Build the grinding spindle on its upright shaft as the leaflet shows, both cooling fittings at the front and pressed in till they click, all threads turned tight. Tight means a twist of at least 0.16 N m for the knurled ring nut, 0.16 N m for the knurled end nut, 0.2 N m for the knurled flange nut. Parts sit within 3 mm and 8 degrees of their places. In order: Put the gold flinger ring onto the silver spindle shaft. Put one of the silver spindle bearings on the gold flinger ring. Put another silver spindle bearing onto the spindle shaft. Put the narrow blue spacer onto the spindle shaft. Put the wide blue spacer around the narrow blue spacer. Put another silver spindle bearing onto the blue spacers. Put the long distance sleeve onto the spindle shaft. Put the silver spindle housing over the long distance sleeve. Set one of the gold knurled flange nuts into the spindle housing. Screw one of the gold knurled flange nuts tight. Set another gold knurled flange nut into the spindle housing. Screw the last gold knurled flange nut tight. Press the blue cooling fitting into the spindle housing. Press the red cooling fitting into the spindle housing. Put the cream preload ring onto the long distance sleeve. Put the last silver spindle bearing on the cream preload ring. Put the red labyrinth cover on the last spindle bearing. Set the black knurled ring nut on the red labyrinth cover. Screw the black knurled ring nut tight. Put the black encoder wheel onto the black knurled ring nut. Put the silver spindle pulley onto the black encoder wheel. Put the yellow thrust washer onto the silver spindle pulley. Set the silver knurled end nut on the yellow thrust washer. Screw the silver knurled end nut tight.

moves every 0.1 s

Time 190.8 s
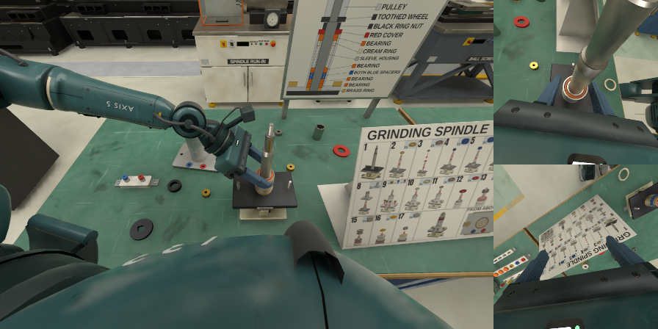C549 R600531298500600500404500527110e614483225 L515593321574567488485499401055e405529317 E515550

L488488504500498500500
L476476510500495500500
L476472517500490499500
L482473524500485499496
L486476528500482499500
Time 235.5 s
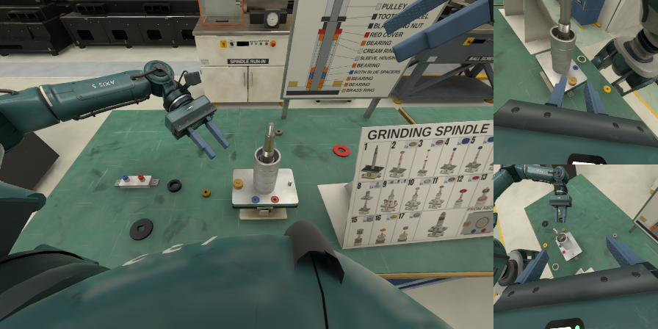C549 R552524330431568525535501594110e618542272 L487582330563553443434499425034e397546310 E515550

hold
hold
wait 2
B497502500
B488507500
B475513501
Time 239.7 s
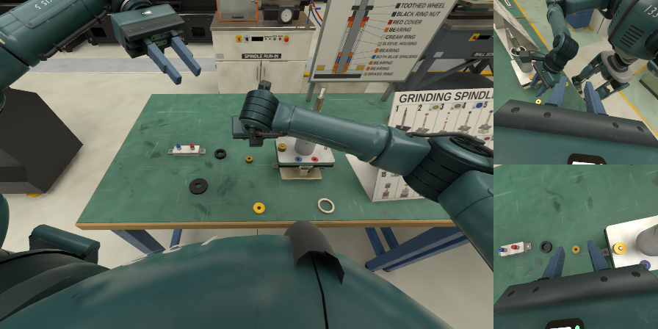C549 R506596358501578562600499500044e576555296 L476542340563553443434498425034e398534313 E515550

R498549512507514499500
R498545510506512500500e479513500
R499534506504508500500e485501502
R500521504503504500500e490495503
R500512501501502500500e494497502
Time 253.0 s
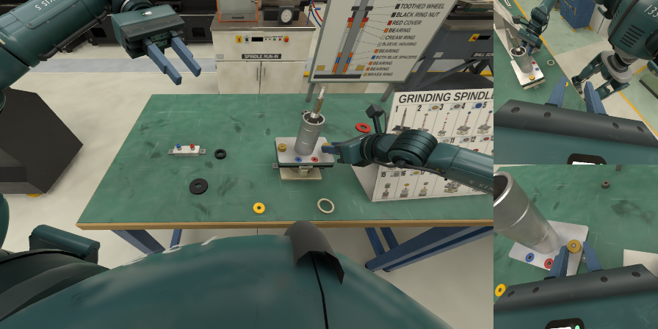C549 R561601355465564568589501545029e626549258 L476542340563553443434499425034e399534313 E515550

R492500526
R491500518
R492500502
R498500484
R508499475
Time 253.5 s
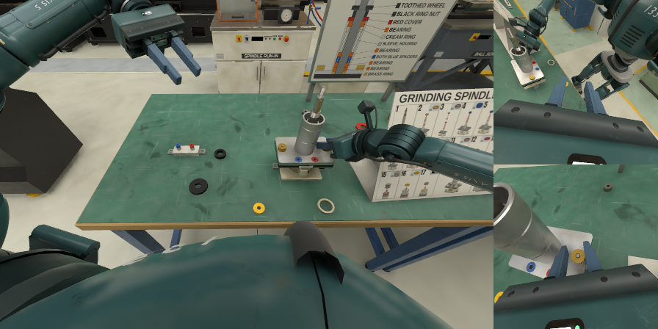C549 R559601356466565569590500544029e623550262 L476542340563553443434498425034e398534312 E515550

R506500480
hold
hold
hold
R503500501
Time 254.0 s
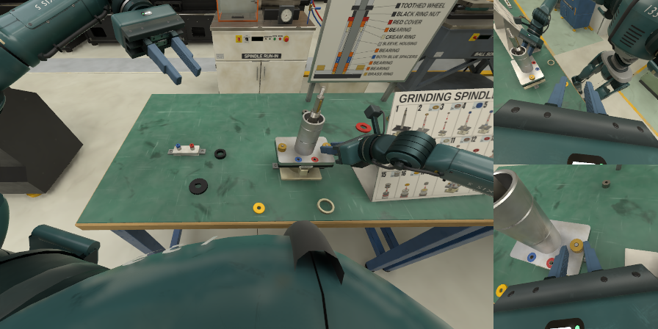C549 R560601353466565568590500544029e626550258 L476542340563553443434498425034e398534313 E515550

R507500506
R502500517
R493501526
R490500519e489500518
R492500503e496501506
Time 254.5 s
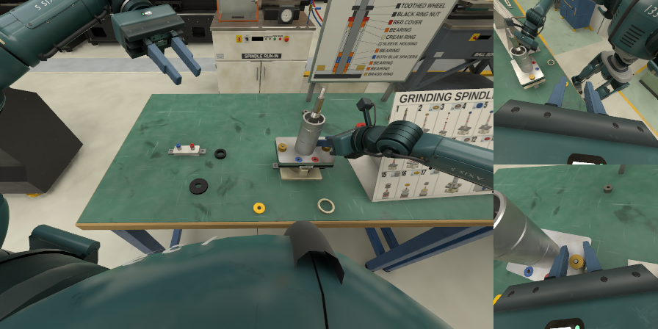C549 R558601360466565568589500545028e623549264 L476542340563553443434498425034e398534312 E515550

R499500484e506501490
R509499475
R512500482
R510500499
R501500517
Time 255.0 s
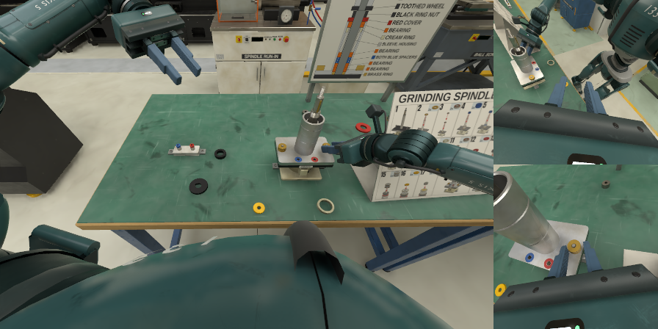C549 R561601355465564568589501545029e626549258 L476542340563553443434499425034e399534313 E515550

R492500526
R491500518
R492499502
R498500484
R509500475
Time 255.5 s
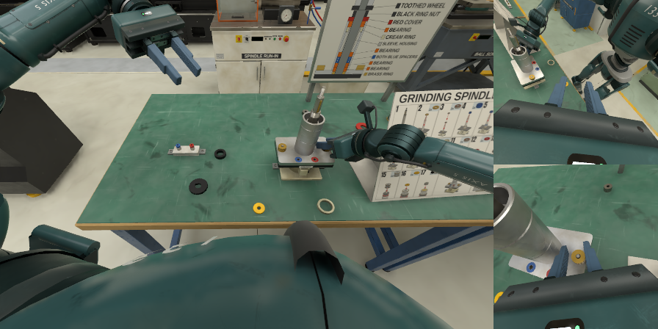C549 R558601358466564569590500544029e623550262 L476542340563553443434498425034e398534313 E515550

R512500482e511494483
R510500499
R502500517
R492501526
R490501518
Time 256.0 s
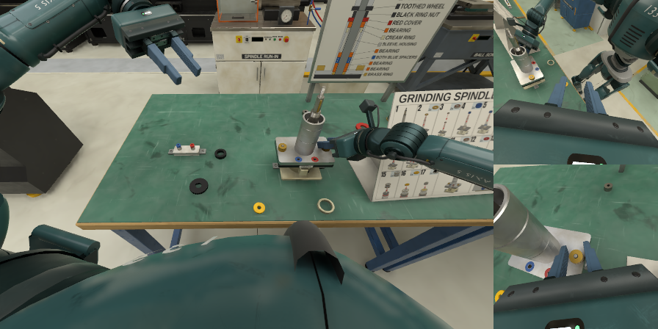C549 R559601359465565568589501545029e624549263 L476542340563553443434499425034e399534313 E515550

R491500504
R499501485
R510500476
R514503481
R512501495e505494493
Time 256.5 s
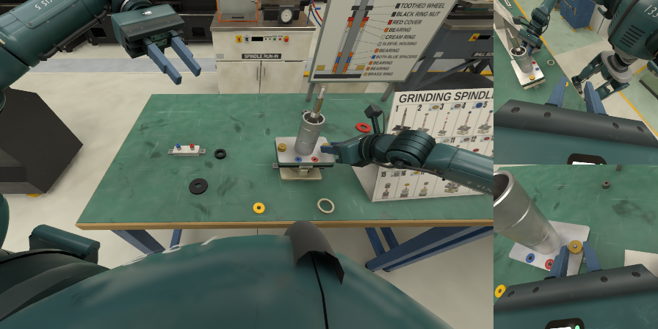C549 R561601354466564569589500545028e626550258 L476542340563553443434498425034e398534313 E515550

R502499515e495494511
R492500526e488499521
R490500519e489503517
R491500504e496504505
R498500485e505503491
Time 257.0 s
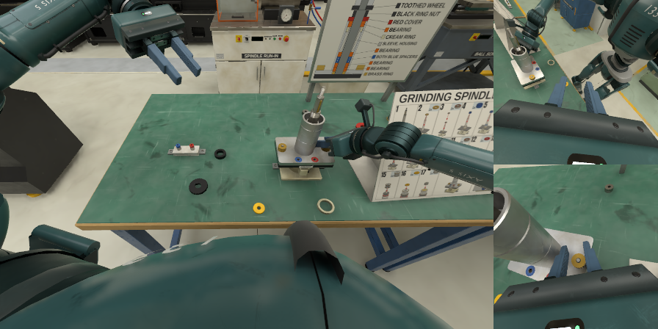C549 R557601359466564568589500545029e622550264 L476542340563553443434498425034e398534312 E515550

R509499476e513499479
R513503481e511497482
R511501496e504496494
R502499516e495497510
R492501526e487500522
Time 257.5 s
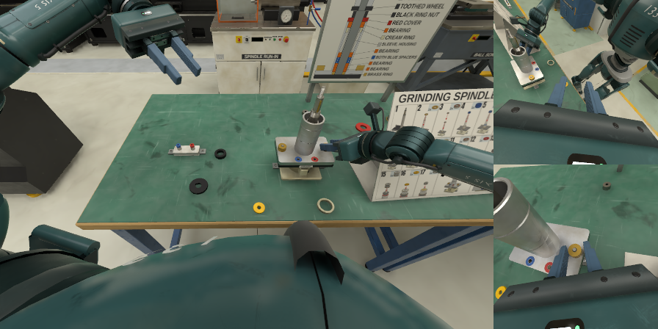C549 R560601357465565568589501545029e625548260 L476542340563553443434499425034e399534313 E515550

R490501519
R491500503
R498500485
R509499476
R513503481
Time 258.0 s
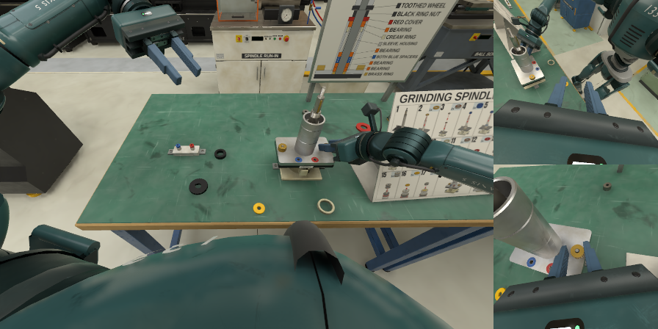C549 R560601354466564568589500545029e625549260 L476542340563553443434498425034e398534312 E515550

R512501495
R505499509
R499500514
R497503511
R497501505
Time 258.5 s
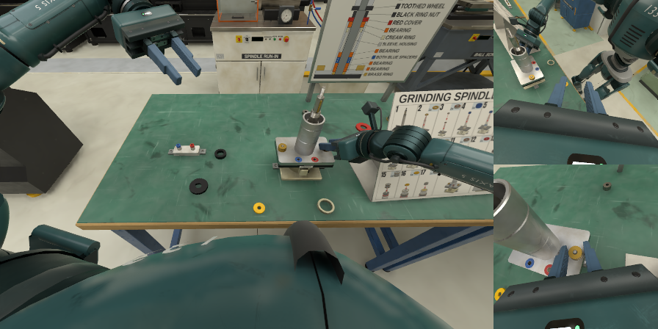C549 R560601357465565568589500545029e625549261 L476542340563553443434498425034e398534313 E515550

R499500501
hold
hold
R500500500500500500472
hold
hold
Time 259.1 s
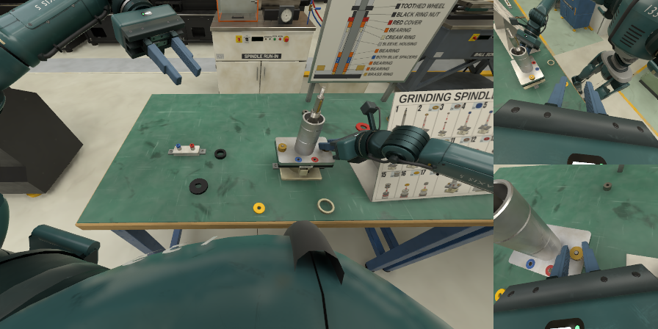C549 R560601357466565568589500545024e624549261 L476542340563553443434498425034e399534313 E515550

hold
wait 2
R501501501500508500500
R502501501500515500500
R502501501500518500500
R502501501500518500500e493511507
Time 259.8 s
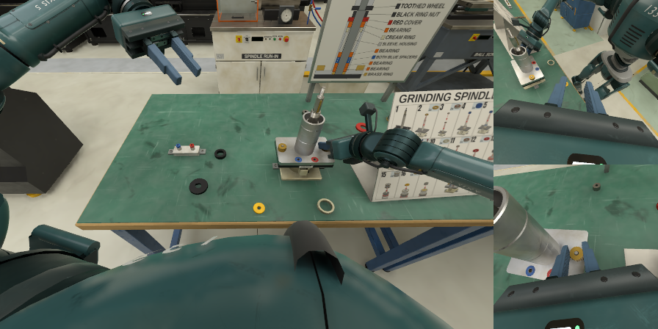C549 R560601357478564573596500529025e623554262 L476542340563553443434498425034e398534313 E515550

R502501500500518500500
R502500500500517500500
R501500500500511500500
R501500501
hold
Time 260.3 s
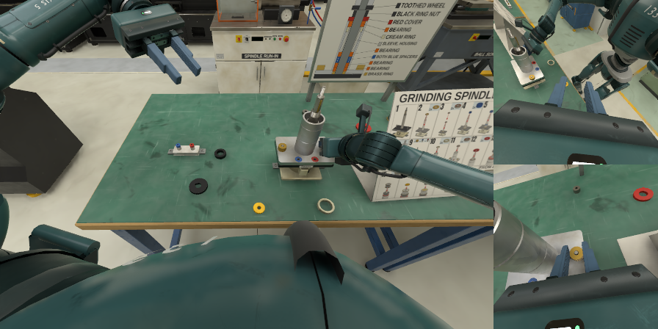C549 R560601357495564577600500507024e620557265 L476542340563553443434498425034e399534313 E515550

hold
R501500501500500500510
hold
R500500500
hold
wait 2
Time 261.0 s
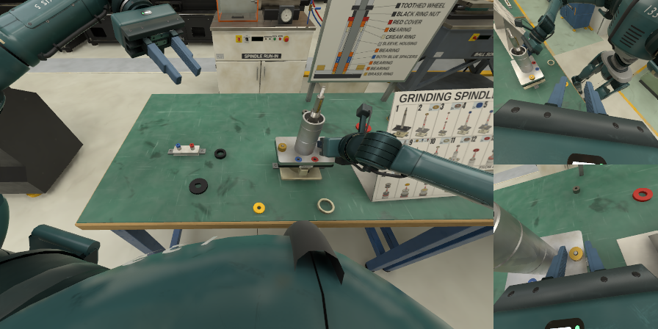C549 R561601357495564577600500507034e620557265 L476542340563553443434498425034e398534313 E515550

R499500500499500501466
hold
R500500500500500500500
hold
hold
hold
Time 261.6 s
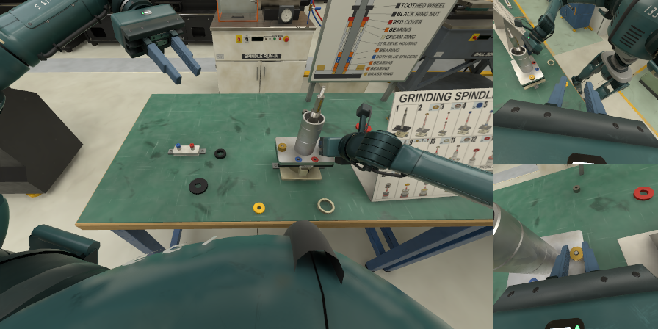C549 R560601357494564576600501507024e620557265 L476542340563553443434498425034e399534313 E515550

R501501500500504499500
R501501500500511499500
R501500501500512500500
R501500501500507501500
hold
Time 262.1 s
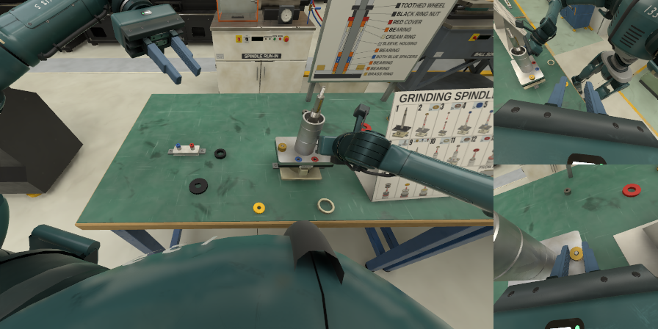C549 R561601357505564577600500494024e617559268 L476542340563553443434498425034e398534313 E515550

hold
R500500500500501500510
hold
hold
hold
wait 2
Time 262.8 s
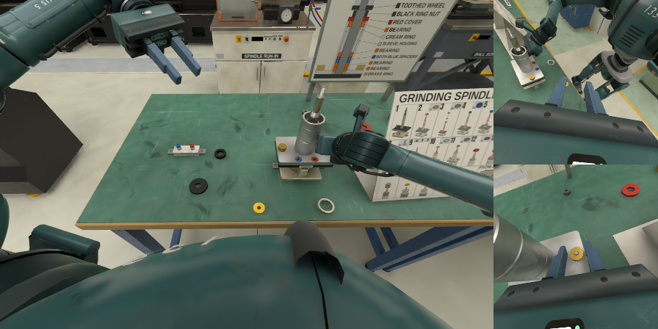C549 R561601357505564577600500493034e617560268 L476542340563553443434498425034e398534313 E515550

R501490489 L493514507501494501495
R503477480 L486530515502488502500
R505465485500501500500e511481493 L481538518502485502500e481507482
R508457495500503500500e507478499 L480541520502483502500e480506481
R509453501500503500500e505476502 L479543521502482503500
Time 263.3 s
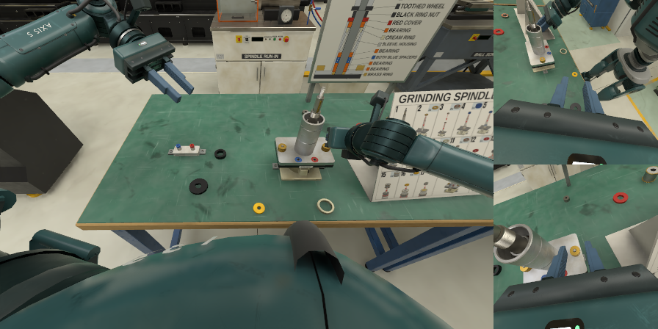C549 R563587351507564577600500491034e621553265 L468558348572556460452499412029e391538306 E515550

R507453502500502500500 L479543521501483504500
R503452503 L479542521501483503500
R498453503500499500500 L479543522501482503500
R494453504500498500500 L479542521501482504500
R493454506500498500500 L479542521501482504500
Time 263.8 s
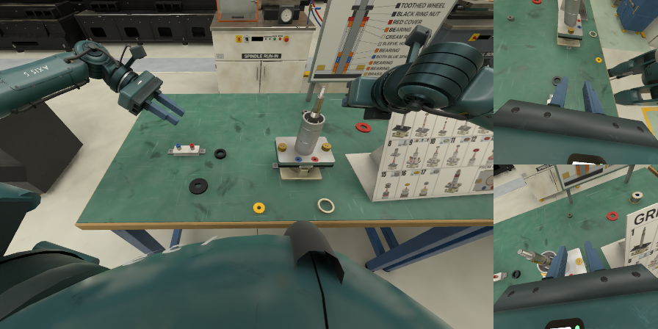C549 R564561353508564577600500490034e621541268 L457581359578562486483499401029e385542298 E515550

R494456508500498500500e492475510 L479542522501482504500
R494460509 L479541521500483504500
R496470508500499500500 L481541519500484503500
R497480507 L483541517500486503500
R499490504 L489532511500491502500
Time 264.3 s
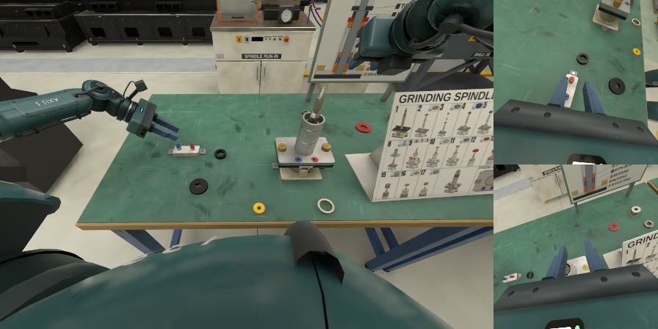C549 R561542357506564577600500492034e617531273 L446604370574566510514499401029e384546296 E515550

L495521505500496501500
L498512502
L500506500
R500500500 L500503500500499500500
hold
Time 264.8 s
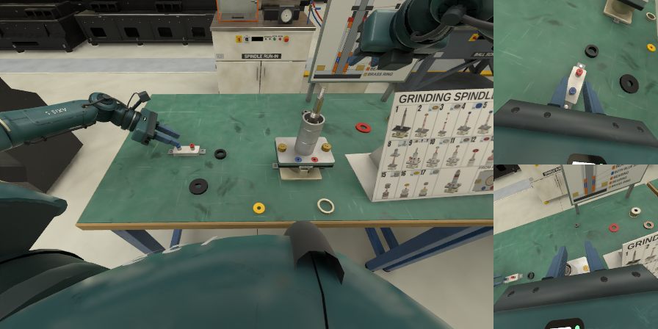C549 R561541357506564577600500492034e616531274 L444611371573567513518499402029e385548297 E515550

hold
hold
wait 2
L500508500
L500516501
L500517501500500501500
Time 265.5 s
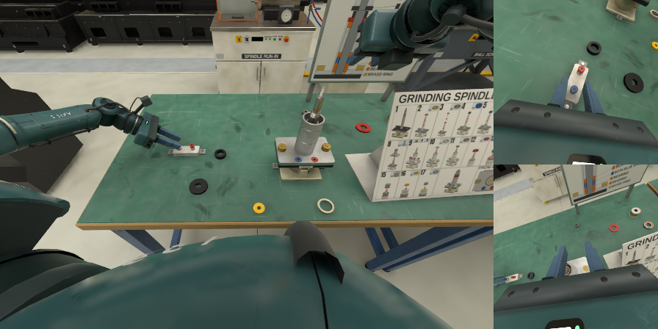C549 R561541357506564577600500492034e616531274 L445616371573567513518499402029e386550297 E515550

L499513500
L499507499e501499502
hold
hold
L500500500500500500481
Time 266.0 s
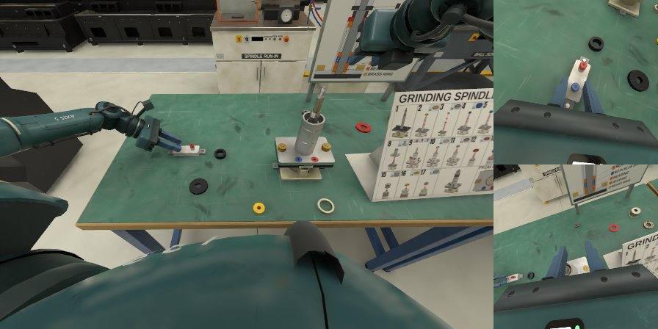C549 R561541357506564577600500492034e616531274 L444618371572568513519499402029e386550298 E515550

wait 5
L500500500500500500495
hold
hold
hold
hold
L500482500
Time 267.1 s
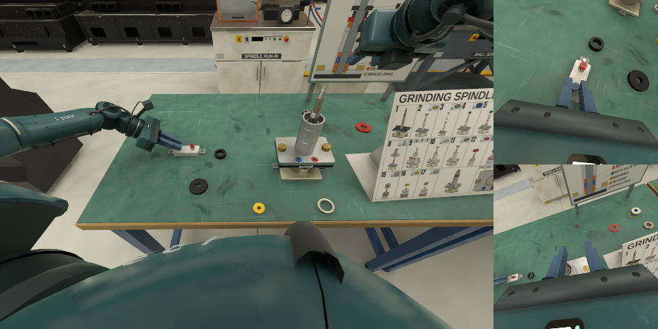C549 R561541357506564577600500492034e616531274 L444617371572568513519499402014e386550298 E515550

L501463500
L503452500500498500500
L507449499500496500500
L510448499500495500500
L513448499500494499500
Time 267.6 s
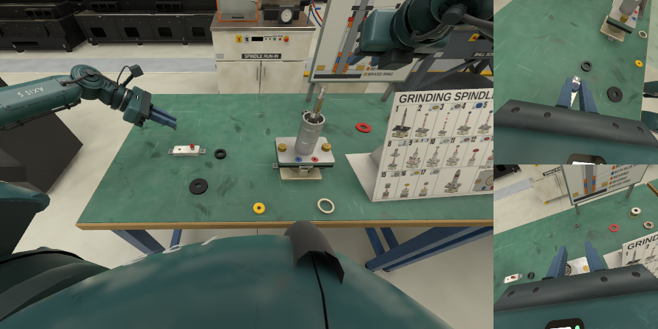C549 R561541357506564577600500492034e616531274 L448590371571568518525499403014e381542293 E515550

L515449498500493499500
L518450498500493500500
L524453498500493500500
L531458498500494500500
Re500501500 L539465498500495499500e509491515
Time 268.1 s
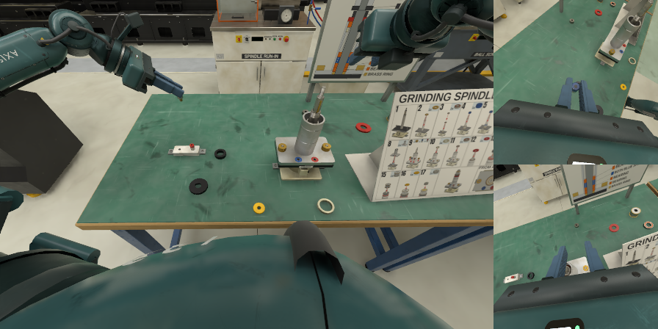C549 R561541357506564577600500492034e616531274 L461565370568568527537500407014e381537293 E515550

L544471499500495499500e513490519
L548478498500496500500
L550486497500497500500
L551494494500497499500
L550501490500497499500
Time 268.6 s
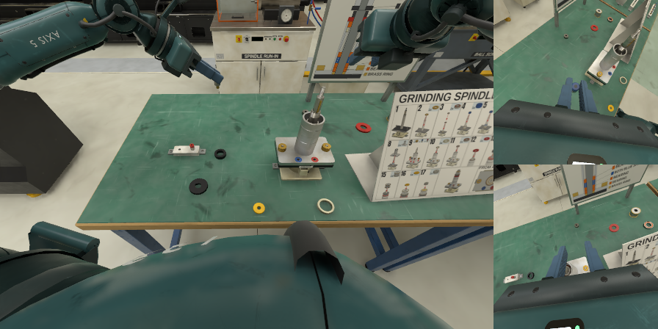C549 R561541357506564577600500492034e616531274 L488557368567567532543500410014e391533305 E515550

L548510485500498500500
L545518481500498500500e520497518
L540526478500498500500
L536529475500498500500
L533533474500498499500
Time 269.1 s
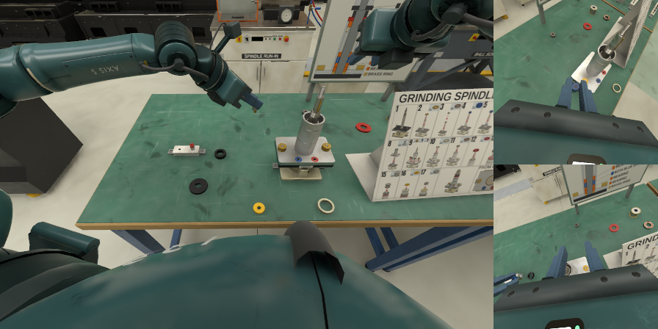C549 R561541357506564577600500492034e616531274 L509567357565568534546500411014e402533315 E515550

L530535474500498499500
L529536474499498500500
L529536475499498500500
L529536477500498500500e528523513
L527534480501498500500e529522511
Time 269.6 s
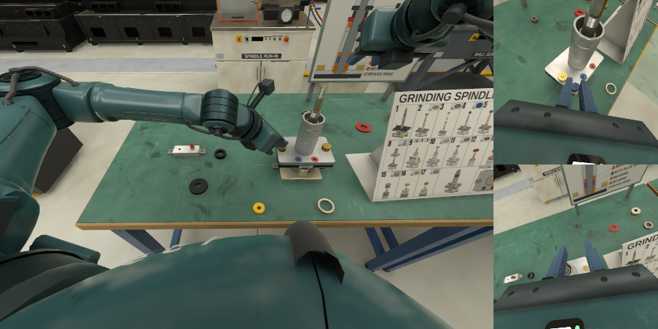C549 R561541357506564577600500492034e616531274 L527589342564568536549499413014e415544323 E515550

L522525487
L515516495
L508509499
L504505499
hold
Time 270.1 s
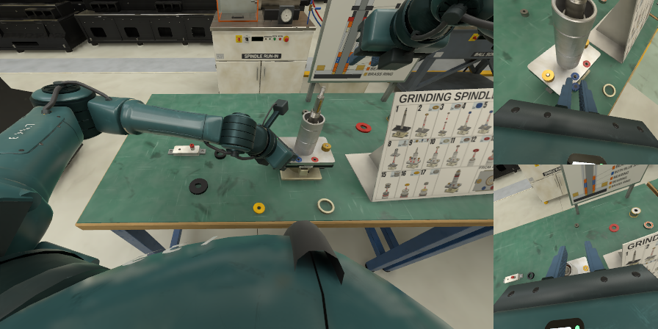C549 R561541357506564577600500492034e616531274 L533596339564567537550500413014e424550325 E515550

hold
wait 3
L510501506499499500490
L520502512
L520502511
L515501509
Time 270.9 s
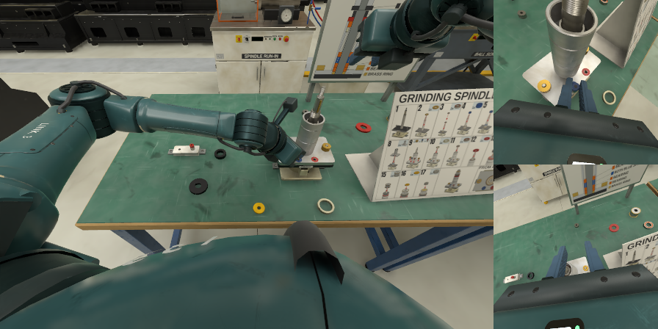C549 R561541357506564577600500492034e616531274 L539597343564568537551499414014e430551327 E515550

L508504505
L502508501
L500510499
L500509500
L500509501
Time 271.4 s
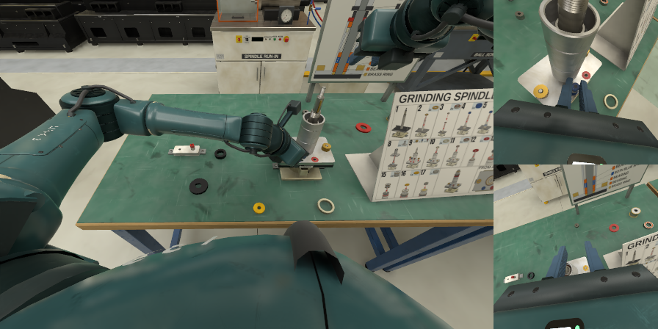C549 R561541357506564577600500492034e616531274 L542599344564567537551499414014e432553327 E515550

hold
hold
L500505501
L500501501e501494502
L501496501
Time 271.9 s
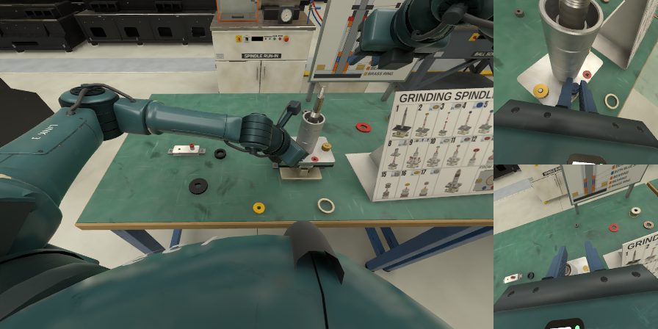C549 R561541357506564577600500492034e616531274 L541599344564568537551499414014e432552327 E515550

L500492500
L500496501
L500501501
L499504500
L499506499
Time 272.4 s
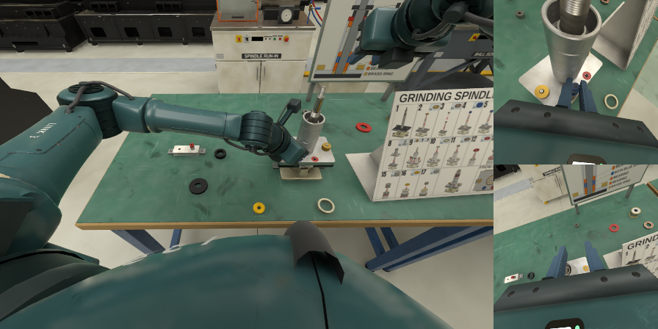C549 R561541357506564577600500492034e616531274 L541598344564567537551499414014e432552327 E515550

L500507500
L500508500
L500504501
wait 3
L500505501
L500509501
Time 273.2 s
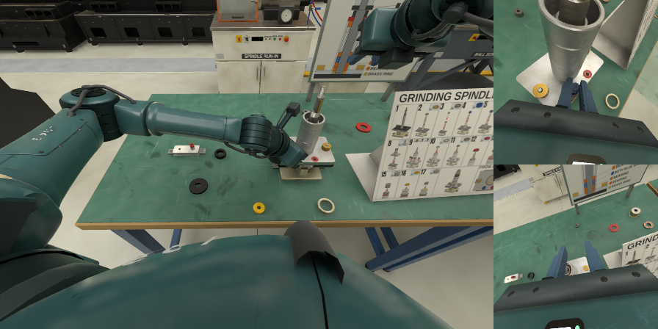C549 R561541357506564577600500492034e616531274 L542600344564567537551499414014e432553327 E515550

L500512501
L500514501499500501500
L500516501
hold
L499516501
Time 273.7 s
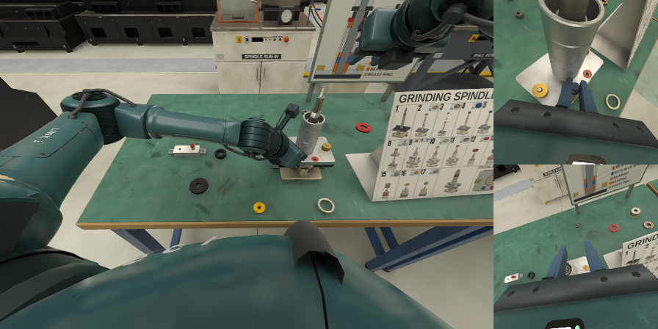C549 R561541357506564577600500492034e617531274 L542601345566566538550499414014e432555327 E515550

hold
hold
hold
L500510501
L500505501
L500501501
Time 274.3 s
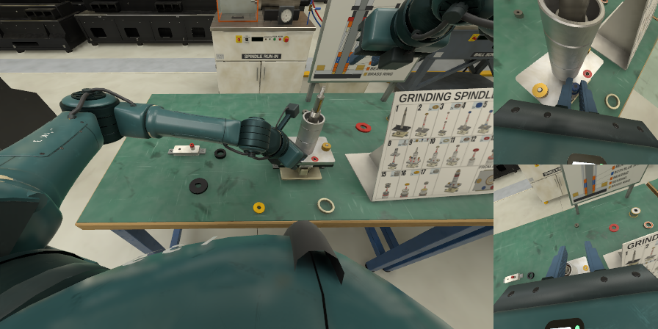C549 R561541357506564577600500492034e616531274 L542601344565566537550499414014e432554327 E515550

L500499501
L500497501
hold
L500496501
hold
hold
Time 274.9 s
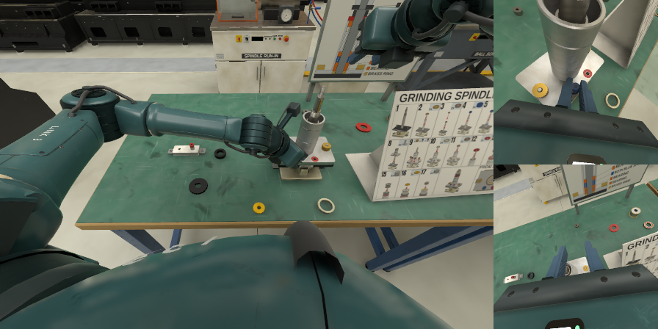C549 R561541357506564577600500492034e616531274 L541601344564568536550499414014e432553327 E515550

L500496501500500499510
hold
hold
hold
hold
hold
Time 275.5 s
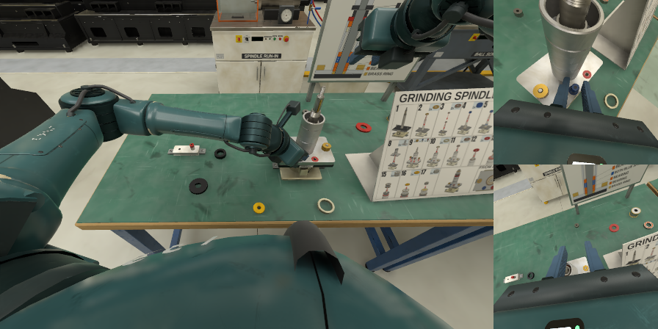C549 R561541357506564577600500492034e616531274 L542600344564568536550498414024e432553327 E515550

L488489497e488490499
L475476497e476480497
L467472508
L465473521500501501506
L463475527
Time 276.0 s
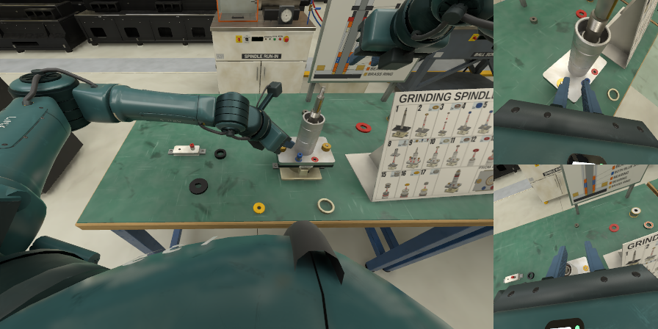C549 R561541357506564577600500492034e616531274 L530590347564567537551499414024e419544325 E515550

L461478528
L457483526500501500500e466484482
L453489524e465487479
L451496520500501500500
L450501517
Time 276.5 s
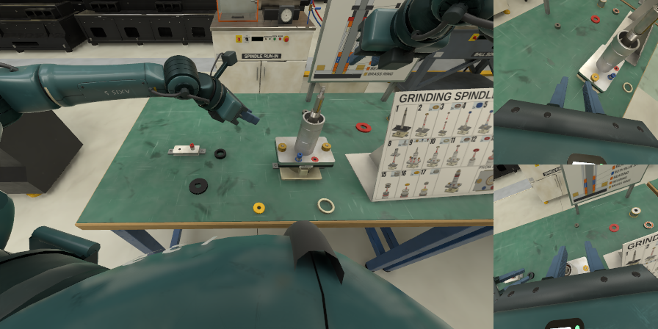C549 R561541357506564577600500492034e616531274 L504581362565568535549499413030e400537314 E515550

L450507515500501500500
L450513513
L451519511500500500500
L453524510500499500500
L455530508
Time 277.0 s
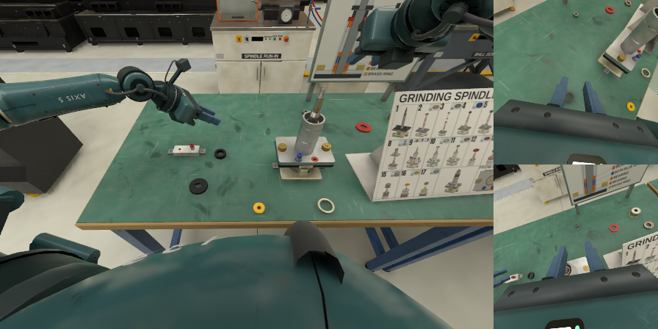C549 R561541357506564577600500492034e616531274 L477589369565567535549498413030e386540300 E515550

L458533506500499500500
L462535505500498500500
L467536505
L478530503500499501500
L488522501
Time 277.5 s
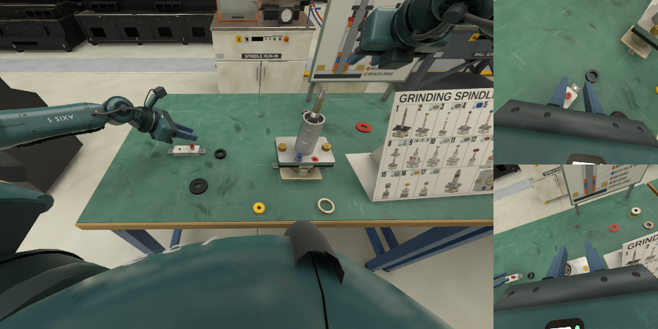C549 R561541357506564577600500492034e616531274 L459606372564567537551498414030e382544294 E515550

L495513501
L498507500
hold
hold
hold
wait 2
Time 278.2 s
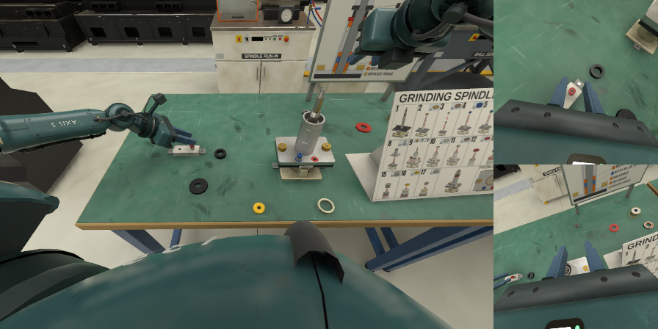C549 R561541357506564577600500492034e616531274 L457610372564568537551499414030e382545294 E515550

L499509500501500500500
L499517500e503503504
L499518500
L499513501
L499508500
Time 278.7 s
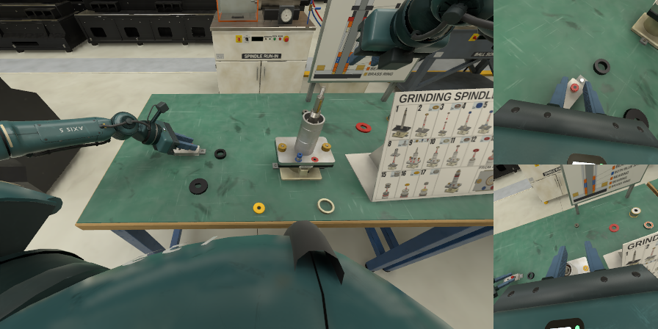C549 R561541357506564577600500492034e616531274 L456618372564567538551499414030e384547295 E515550

hold
L500500500
L500500500500500500480
hold
hold
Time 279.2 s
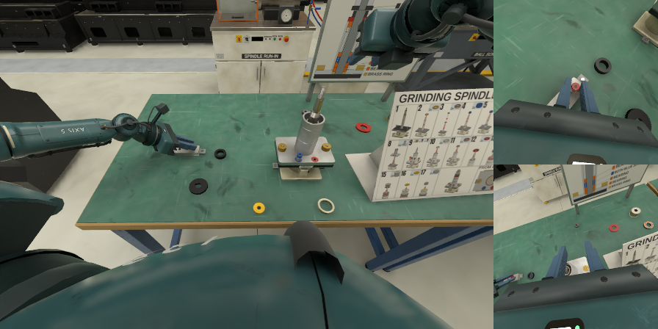C549 R561541357506564577600500492034e616531274 L456618372564567538551499414015e384547295 E515550

hold
hold
hold
L500500500500500500495
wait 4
L500482500
L500462499
L503451495500499500500
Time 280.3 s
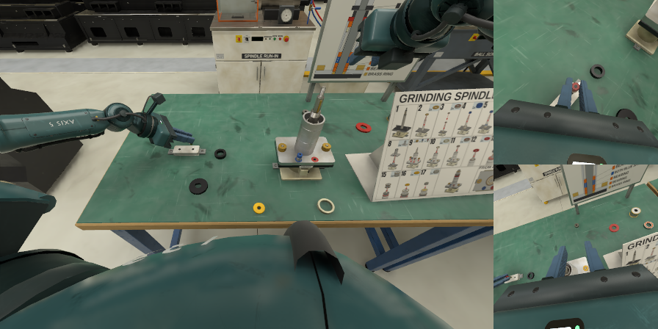C549 R561541357506564577600500492034e616531274 L456610372564567538552499414014e382544293 E515550

L506448491500498500500
L507448488500497500500
L509448486500496499500
L510449485500496499500
L510449484500496500500
